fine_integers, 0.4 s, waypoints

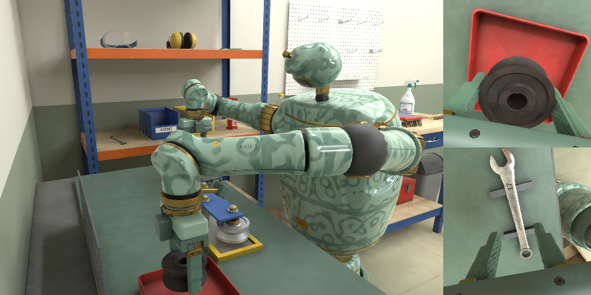R 373 -329 127, 0 1 -100, -100 3 0, 44. L 643 237 83, 0 0 -100, 2 100 0, 79. Base. Camera 822 716 446, -45 -85 -26, -88 47 0
37303,-32911,12735,-21840,22521,130,4426,64265,23651,8293,-338,-31389,-38,7931,0,0,0

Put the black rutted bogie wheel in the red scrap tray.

37240,-32946,12745,-21842,22507,128,4426,64218,23664,7029,-339,-31400,-41,6908,0,0,0
